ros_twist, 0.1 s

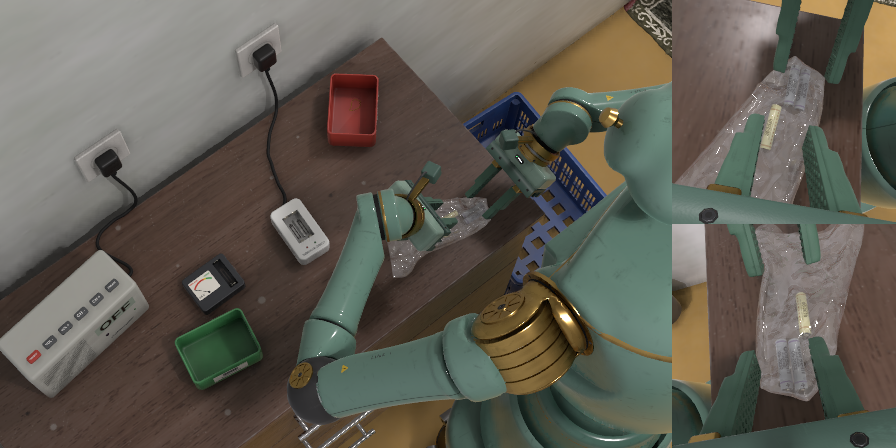R 343 12 800, 4 77 -64, 100 -5 0, 37. L 361 86 825, -5 -62 -78, -100 7 1, 30. Camera -104 618 2502, 31 -21 -93, -61 -79 -2

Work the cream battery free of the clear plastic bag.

right_twist: {linear: {x: 0.001, y: -0.013, z: 0.008}, angular: {x: 0.04, y: -0.01, z: -0.09}}
right_gripper: {position: 0.008}
left_twist: {linear: {x: 0.010, y: -0.002, z: -0.006}, angular: {x: -0.11, y: 0.03, z: -0.14}}
left_gripper: {position: 0.030}
